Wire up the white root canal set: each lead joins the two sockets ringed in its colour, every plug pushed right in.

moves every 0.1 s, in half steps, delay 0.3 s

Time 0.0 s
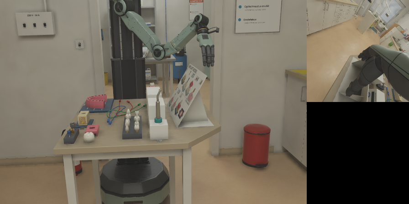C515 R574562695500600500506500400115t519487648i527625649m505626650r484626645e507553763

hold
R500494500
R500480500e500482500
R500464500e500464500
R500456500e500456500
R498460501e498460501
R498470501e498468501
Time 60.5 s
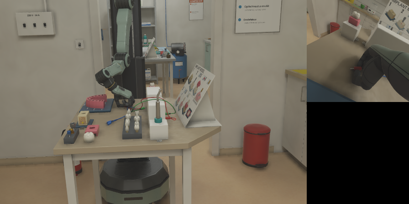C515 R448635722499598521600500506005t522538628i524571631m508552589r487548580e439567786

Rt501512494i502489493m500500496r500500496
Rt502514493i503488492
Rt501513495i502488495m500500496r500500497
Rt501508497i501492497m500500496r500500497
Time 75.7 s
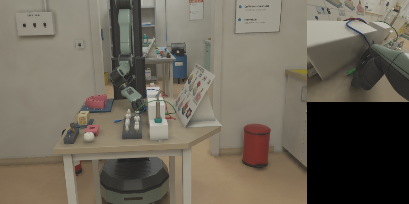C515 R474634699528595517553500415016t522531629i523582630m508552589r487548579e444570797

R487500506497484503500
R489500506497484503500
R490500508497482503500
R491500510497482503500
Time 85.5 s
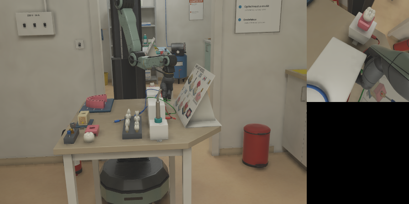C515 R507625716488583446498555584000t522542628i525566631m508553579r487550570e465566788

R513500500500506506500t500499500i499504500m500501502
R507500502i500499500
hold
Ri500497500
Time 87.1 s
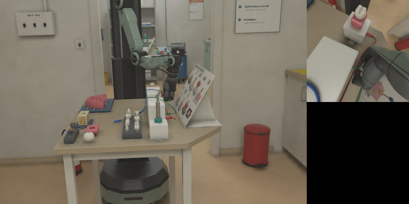C515 R510625717480582447499554584004t522536629i525567631m508553590r487548580e470564785

Rt501507498i501495497m500500499r500500499
R499500498t502516494i503487492m500499496r500500497
Rt502523489i504480486r500500496
Rt503525487i505478484m500500496
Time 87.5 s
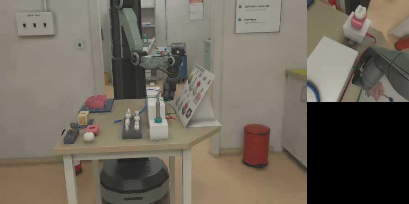C515 R510625717480582447499554584003t522536629i525563631m508553590r487548580e470564785

Rt503525486i505477483m500500496r500500497
Rt503525486m500500496r500500497
Rm500500496r500500497
R497500499t503526485i505476482m500500496r500501497
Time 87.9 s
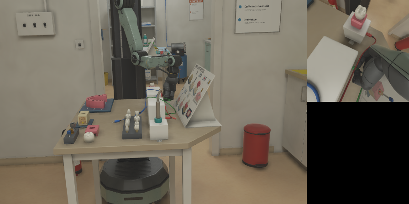C515 R511625717480582447499554584000t522539629i525563631m508552585r487548576e470564785

R493498498501500497500m500500496r500501497
R486498496500502494500
R480498496499504492500m500501497r500501497
R476498498500504494500
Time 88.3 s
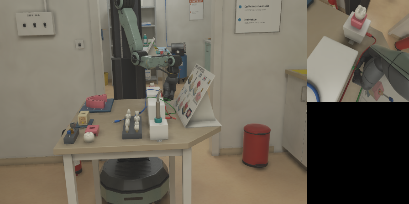C515 R511625717480582446499554584000t522539629i525563632m508552580r487549572e470564785

R475498496501504496500
R477498493501506496500i506475480m500501499r500502499
R477498495501500496500
R476498498499492498500
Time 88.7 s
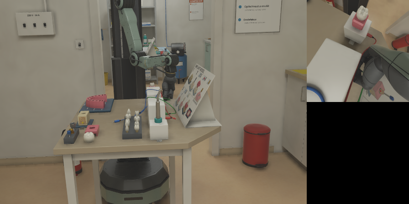C515 R509625717484583447504554584000t520541629i525564633m508553576r487550569e467565786

R476500498500494506500
R477502495501500515500
R479502495499502511500
hold
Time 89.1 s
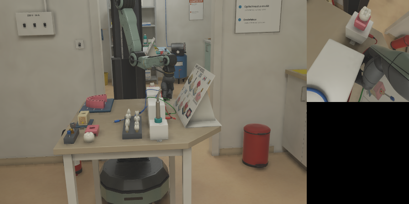C515 R508625717486584447505554584000t519542629i525565633m508554575r487552568e465566788

hold
R491500499t507521489i505477483m500500501r500499501
R500500500t506510494i503491491m500499506r500498505
R503498501501498502500t504497499i499509497m500498512r500499507
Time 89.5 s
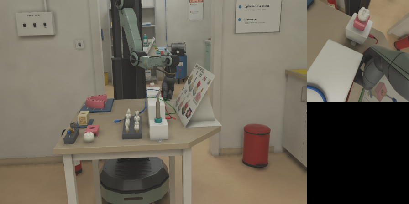C515 R508625717481582446501555584000t518542628i525565633m508554575r487552568e467565786

R502498499t503492501i498515498m500500509r500498509
R503498503501496502500t502490502i496515499m500500507r500498508
R506498504t501493501i497511500m500500504
R510484503497504499500t500498500i498506500
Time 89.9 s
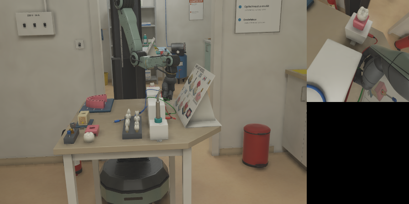C515 R508625716480582447501555584000t521541627i526569630m508552584r487550574e468565786

R513470500495510498500i499503500
R521460486492514496500i500498500
R526452472492518494500i500496500
R524432460485520488500
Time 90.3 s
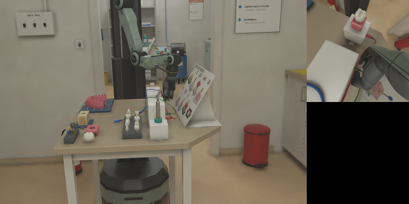C515 R510622717479581446502556583016t522533629i523583630m508552589r487548580e469565786

R514414455478522484500i500498500
R487408451476524481500
R458416447478524480500
R431436441485520480500
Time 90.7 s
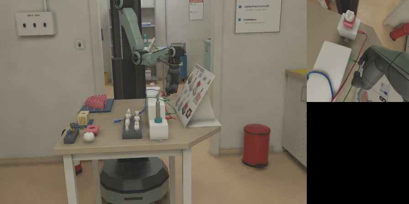C515 R515609710477577441517563576014t522533629i523580630m508552590r487548580e472563782

R415454438491516480500
R407472439499510479500
R404488442503504478500
R406502448507500478500
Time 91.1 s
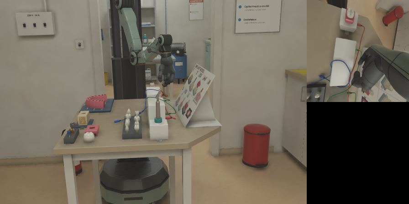C515 R504592698478572435539568562014t522533629i523579630m508552590r487548580e468563780

R410516455511494477500
R418530459512490475500
R426544462513490476500
R440558466515488476500
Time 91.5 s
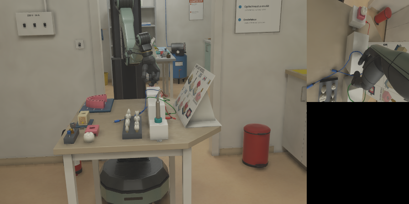C515 R484591686490578438552557564014t522533629i523579630m508552590r487548580e458563775

R453566470515486476500
R473570476512488479500
R490570478511490482500
R502564482508492487500
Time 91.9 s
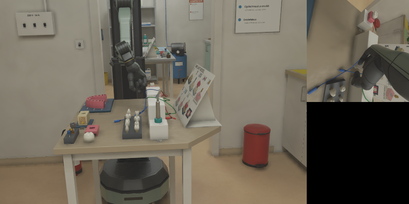C515 R469602678512584448555538574014t522533629i523579630m508552590r487548580e448561768

R506554487505494490500
R507538491504496492500
R504522494
R503510497
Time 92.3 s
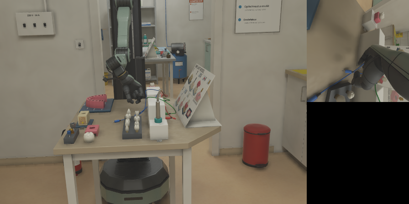C515 R468617674527585456553525581014t522533629i523579630m508552590r487548580e444556759

R502502499500500500500
R500500500
hold
hold
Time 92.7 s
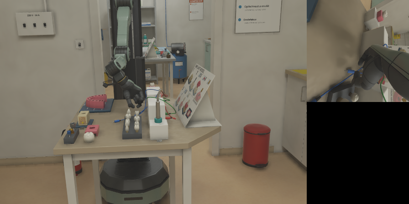C515 R469622673530585457553523582014t522533629i523579630m508552590r487548580e443554755

hold
R504516494501502502500
R510532486499502504500
R511534483
R509530484501502502500
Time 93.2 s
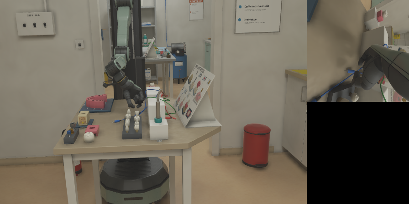C515 R469622672530585457553523582014t522533629i523579630m508552590r487548580e443554755

R507524489
R504514492
R501506497
hold
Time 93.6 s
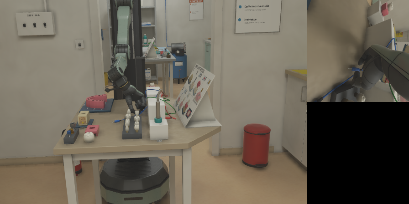C515 R471629669527586457554523581014t522533629i523579630m508552590r487548580e444550750

hold
Rt500503500i500497500
Rt500504499i500495500
hold
Rt500503500i500495500
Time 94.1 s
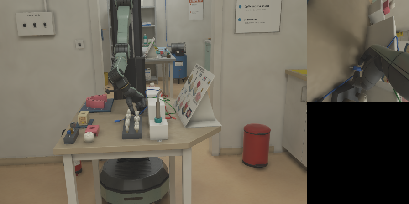C515 R472631668527586457554524581014t522533629i523579630m508552590r487548580e445549749

Ri500495500
Ri500495500
Rt500502500i501495500
Rt500503500i501495500
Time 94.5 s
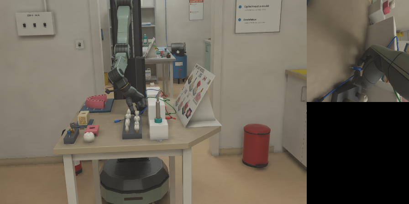C515 R472631668527586457554524581006t522537629i524573631m508552590r487548580e445549749

Rt500504500i501495500
Rt500500499i500499500
Rt501505497i501495497m500500498r500500498
Rt502511494i502490493m500499496r500500496
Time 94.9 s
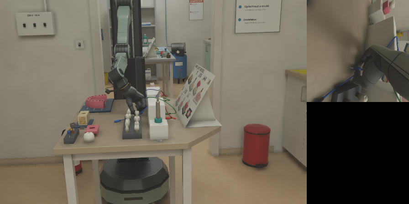C515 R472631668527586457554524581001t522540629i525568631m508552590r487548580e445549749

Rt502517492i503484491
Rm500500496r500500496
Rm500500496r500500497
Rm500500496r500500497
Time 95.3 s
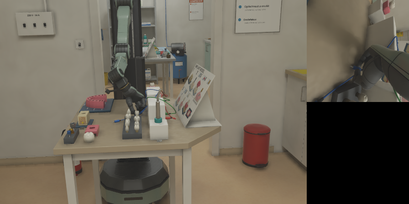C515 R472631668527586457554524581000t523541628i525566630m508552587r487548577e445549749

Rm500500496r500500497
Rm500500496r500501497
R499492503498500501500
R496478506m500501497r500501497
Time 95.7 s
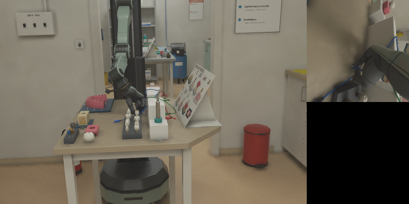C515 R472631668527586457554524581000t523542628i525566631m508552582r487548574e445549749

R493460511498498501500
R489444512497498503500
R491430511496498506500m500501498r500501498
R497416510493498511500
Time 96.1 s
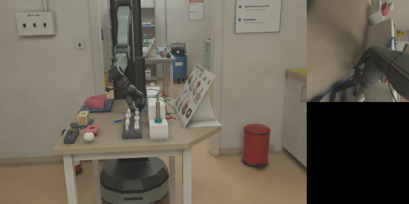C515 R471627669527586456554525581000t523542628i525566631m508553578r487550570e445551751

R509408507492498513500
R536408507489498518500r499501500
R561416504490500525500
R580436504490502527500
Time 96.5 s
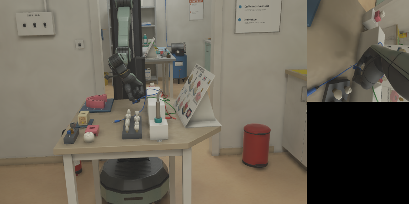C515 R470610672522585452551532580000t523542628i525566631m508554576r487551568e445555757

R592456502492502526500
R600476501492500526500
R599492500495498527500
R597506500497496528500
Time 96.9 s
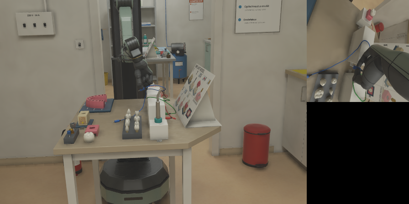C515 R483594672507584446544546577000t523542628i525566631m508554575r486551568e454556759

R591516500500492530500
R579526502502492529500
R569534504503492527500
R555542506504490524500
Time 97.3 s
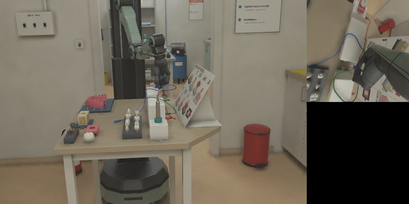C515 R504593672489582443530557576000t523542628i525566631m508554575r486551568e469551756

R541546509503490520500
R529546509502492518500
R515546507504492518500t501516492i503484490
R506540504503492514500
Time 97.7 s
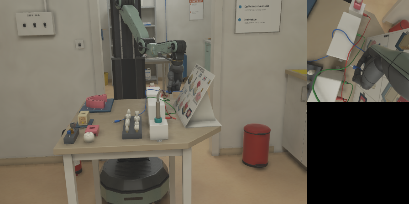C515 R518602673476579444512560579000t523542628i525566631m508554575r486551568e484541751

R499528503501494508500
R496516501501496504500
hold
hold
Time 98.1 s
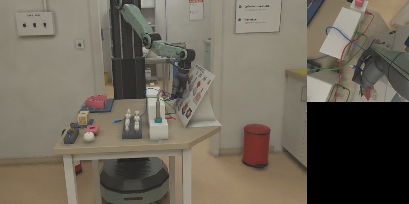C515 R521611674469577444500559581000t523542628i526566631m508554575r486551568e492533748

hold
hold
hold
hold
hold
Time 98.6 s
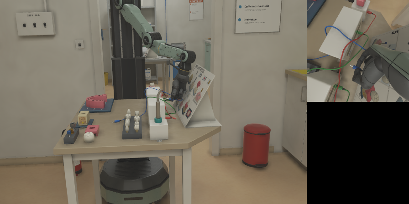C515 R520612674469577444499559581000t524542629i526566631m508554575r486551568e493532747

hold
hold
hold
hold
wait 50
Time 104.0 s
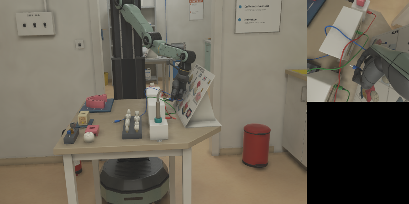C515 R520612674469577444499559581000t524542629i526566631m508554575r486551568e493532747

hold
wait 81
R498516511501498497500
R493534522504496492500
R490542531506494487500
